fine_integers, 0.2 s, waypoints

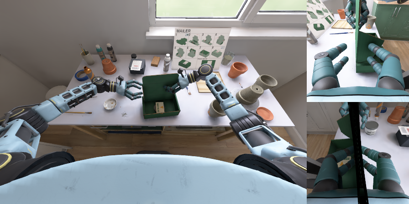R 510 -70 908, -5 87 -49, 100 5 0, 2, tips 19 -10 127, 19 8 128, -19 10 129, -19 -13 129. L 491 88 897, 7 -95 -31, -100 -8 0, 48, tips 19 31 131, 19 -32 131, -19 -32 131, -19 32 131. Base. Head 1 60. Camera 121 1 1394, 50 1 -86, 1 -100 0
51030,-7005,90836,-15325,-16071,-8883,163,1871,-1013,12728,1857,770,12777,-1857,1042,12892,-1857,-1257,12938,49092,8791,89719,15048,-13859,10911,4754,1874,3147,13099,1857,-3227,13084,-1857,-3197,13124,-1857,3234,13121,0,0,0,116,10398

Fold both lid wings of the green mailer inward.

51029,-6986,90852,-15338,-16110,-8863,50,1871,-906,12728,1857,-30,12377,-1857,-60,12390,-1857,143,12338,48919,6828,89751,15053,-13856,10911,4615,1874,3047,13099,1857,-3213,13088,-1857,-3177,13052,-1857,3218,13063,4,8,-3,116,10398
